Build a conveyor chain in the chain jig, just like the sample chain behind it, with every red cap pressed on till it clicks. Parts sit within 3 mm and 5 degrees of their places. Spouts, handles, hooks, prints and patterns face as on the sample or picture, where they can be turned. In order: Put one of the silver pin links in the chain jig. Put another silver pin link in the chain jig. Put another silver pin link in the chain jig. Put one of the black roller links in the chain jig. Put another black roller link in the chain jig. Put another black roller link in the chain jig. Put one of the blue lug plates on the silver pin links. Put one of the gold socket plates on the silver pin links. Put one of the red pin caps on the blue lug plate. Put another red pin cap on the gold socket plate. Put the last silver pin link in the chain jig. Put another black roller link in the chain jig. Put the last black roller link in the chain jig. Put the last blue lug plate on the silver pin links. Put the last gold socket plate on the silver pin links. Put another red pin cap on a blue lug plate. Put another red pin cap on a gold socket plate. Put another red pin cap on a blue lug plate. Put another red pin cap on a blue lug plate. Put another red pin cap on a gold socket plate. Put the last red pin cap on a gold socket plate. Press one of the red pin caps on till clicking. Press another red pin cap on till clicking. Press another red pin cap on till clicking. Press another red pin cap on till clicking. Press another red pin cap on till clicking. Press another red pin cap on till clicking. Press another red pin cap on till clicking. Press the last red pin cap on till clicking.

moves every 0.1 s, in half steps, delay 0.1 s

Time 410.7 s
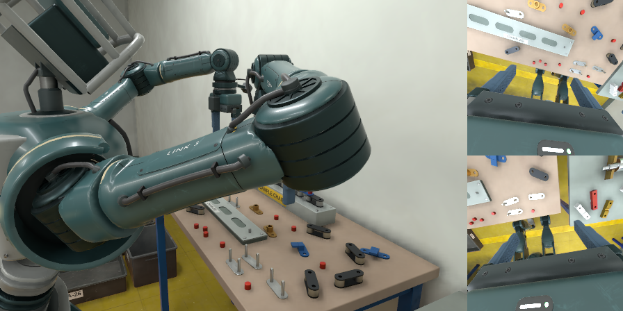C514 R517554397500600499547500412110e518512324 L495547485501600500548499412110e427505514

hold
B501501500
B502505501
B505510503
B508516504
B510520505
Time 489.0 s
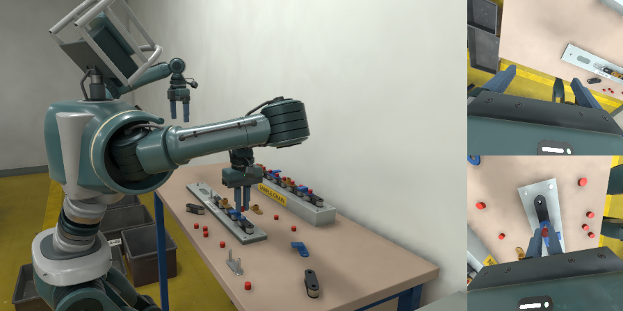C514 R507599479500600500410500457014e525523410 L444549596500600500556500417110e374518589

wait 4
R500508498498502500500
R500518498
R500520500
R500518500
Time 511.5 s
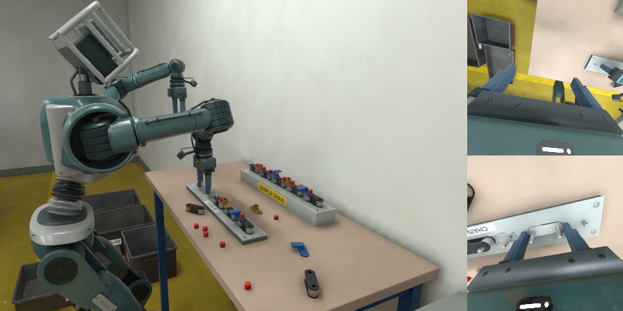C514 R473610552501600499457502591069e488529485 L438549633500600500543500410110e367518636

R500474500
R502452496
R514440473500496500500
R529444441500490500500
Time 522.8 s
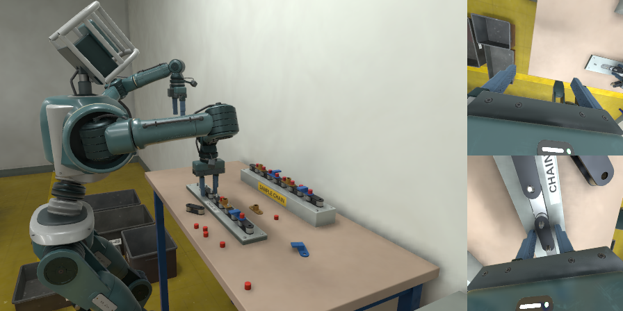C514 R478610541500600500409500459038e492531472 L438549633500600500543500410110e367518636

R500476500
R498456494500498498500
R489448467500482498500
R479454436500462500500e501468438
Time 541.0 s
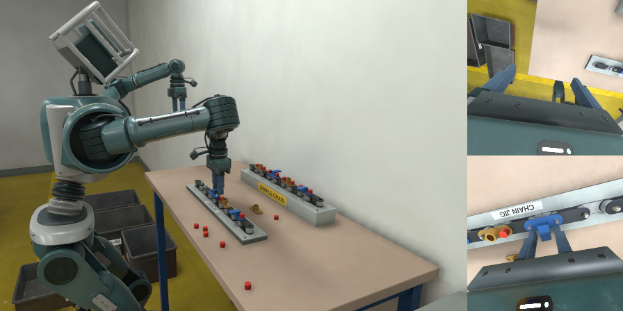C514 R487604531500600499457501590034e492525461 L438549633500600500543500410110e367518636

R525462488500462498500
R543470480500444498500
R554484475500434500500
R558494475500432500500
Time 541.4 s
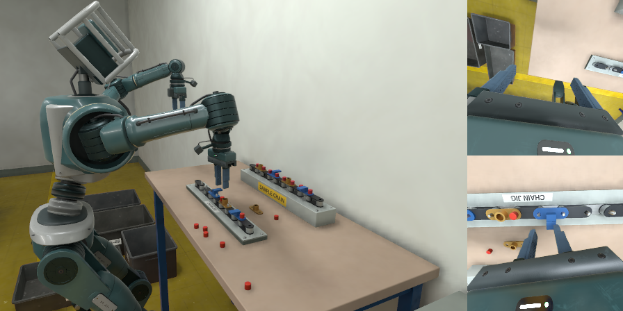C514 R492597529501600499436501577034e492523457 L438549633500600500543500410110e367518636

R558500473498432500500e500508478
R558500473498432500500e500508482
R560500471500432500500e500510480
R560502471500432500500
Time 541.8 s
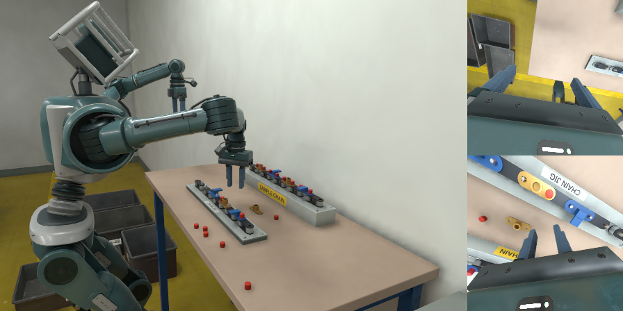C514 R506596523500600499405500532034e492526451 L438549633500600500543500410110e367518636

R560506473500432500500
R556510475500434498500
R543524480500438498500
R527534488500444500500
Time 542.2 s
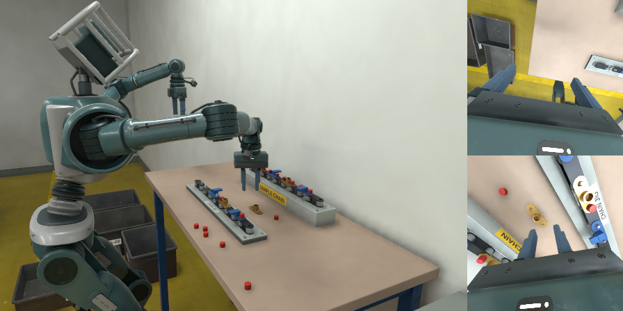C514 R518598517500600499401500484034e493530449 L438549633500600500543500410110e367518636

R514534495500458500500
R506526498500472500500
R500518500500484500500
R500512500
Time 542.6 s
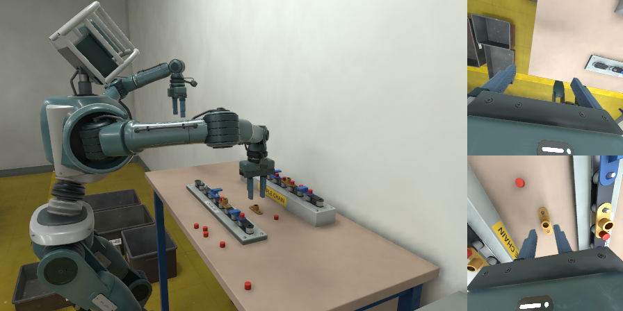C514 R520604516500600499409499458034e493533449 L438549633500600500543500410110e367518636

hold
hold
hold
hold
hold
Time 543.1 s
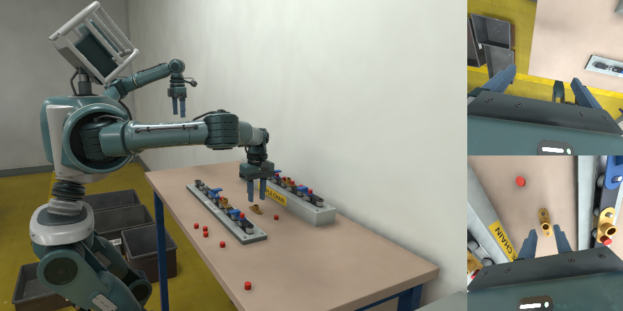C514 R520605516500600499410500457034e493534449 L438549633500600500543500410110e367518636

R498512498
R498526498
R498534498
R500532500502500500500
R500524500
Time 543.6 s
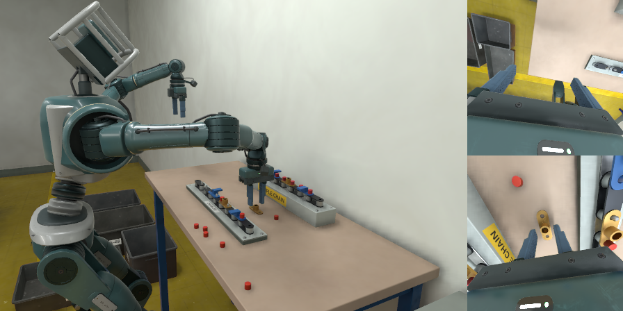C514 R520611516500600499410499457034e493536449 L438549633500600500543500410110e367518636

R500518500
R500508500
hold
hold
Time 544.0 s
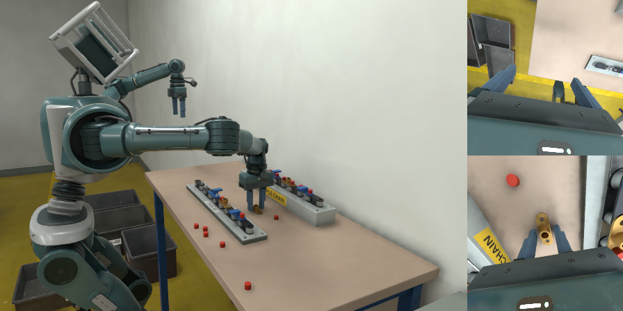C514 R520614516500600500410500457034e493538449 L438549633500600500543500410110e367518636

R500500500500500500466
hold
hold
hold
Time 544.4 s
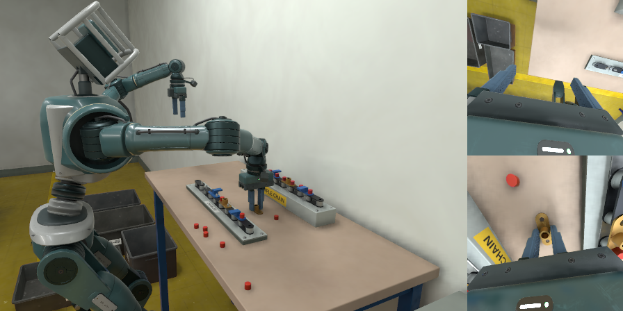C514 R520614516500600500410500457019e493538449 L438549633500600500543500410110e367518636

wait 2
R500496500
R500478502
R496454504e498472498
R479434516
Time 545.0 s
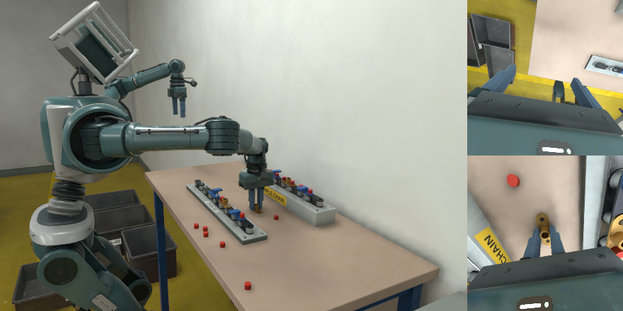C514 R520611516500600500410500457018e493535449 L438549633500600500543500410110e367518636

R460428531
R442442547
R430460554
R423478559
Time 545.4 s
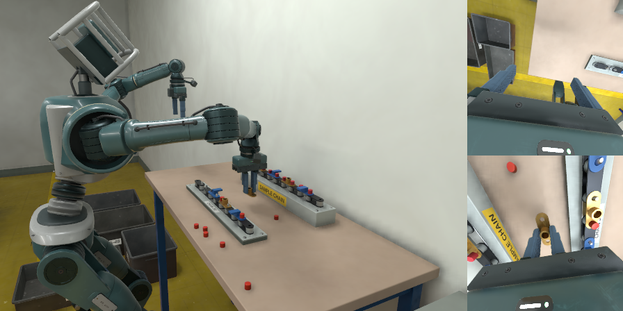C514 R511598523500600500410500457018e493529453 L438549633500600500543500410110e367518636

R421488561
R421496563e497486558
R421498563
R421500563
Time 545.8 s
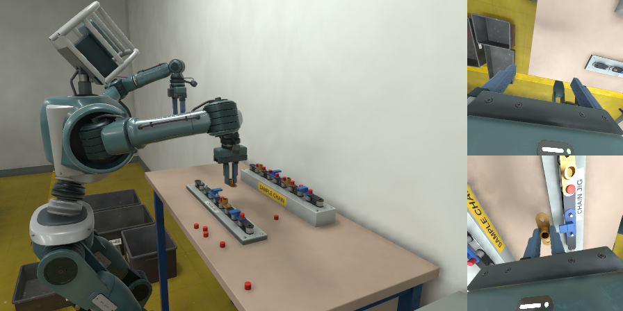C514 R495596536501600500410500457018e492526465 L438549633500600500543500410110e367518636

R421502561
R426504554
R436506550
R453508538
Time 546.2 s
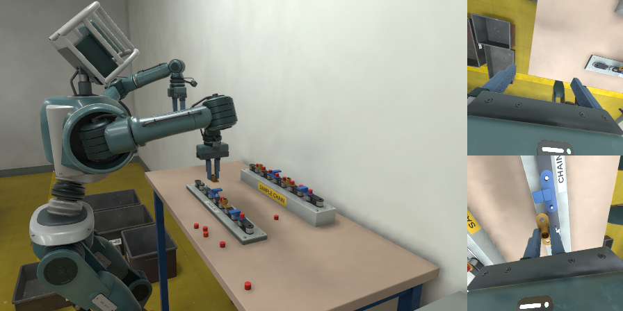C514 R479596548501600500410500457018e490526478 L438549633500600500543500410110e367518636

R470510525
R485510511
R496508504
hold
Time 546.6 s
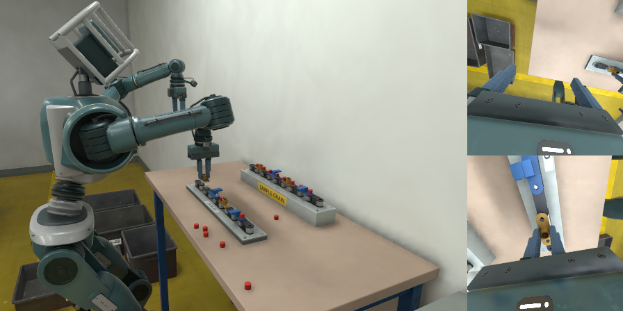C514 R473598553501600500410500457018e489527482 L438549633500600500543500410110e367518636

R502502500
hold
hold
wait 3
R500506498
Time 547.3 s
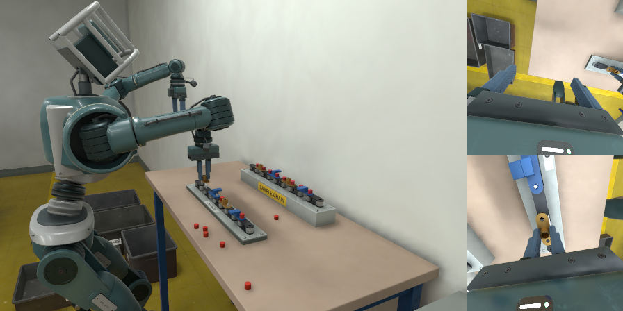C514 R473599553501600500410500457018e489527482 L438549633500600500543500410110e367518636

R500514496500502500500
R500518496
R500516498
R498512500
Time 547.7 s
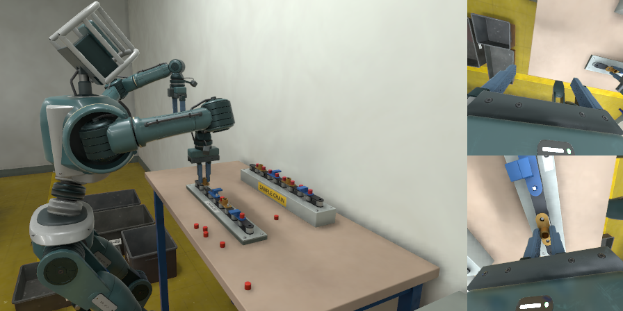C514 R473602552501600500409500458018e489529482 L438549633500600500543500410110e367518636

R498510500
R500512500
R500512500
R500508500
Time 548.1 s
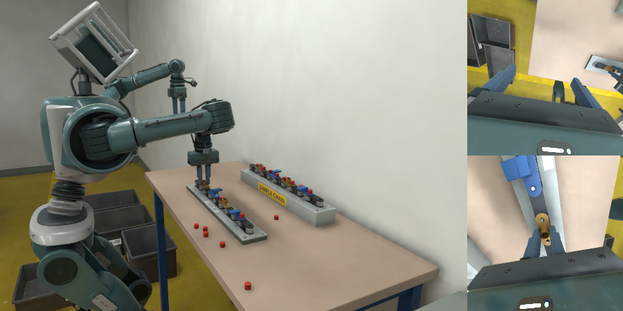C514 R473604552501600500409500458018e489530482 L438549633500600500543500410110e367518636

hold
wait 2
R500502500500500500513
hold
hold
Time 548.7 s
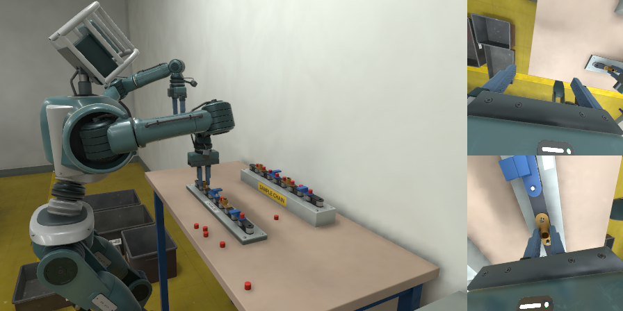C514 R473605552501600500409500458025e489530483 L438549633500600500543500410110e367518636

hold
R500496498
R503478490
R506462475
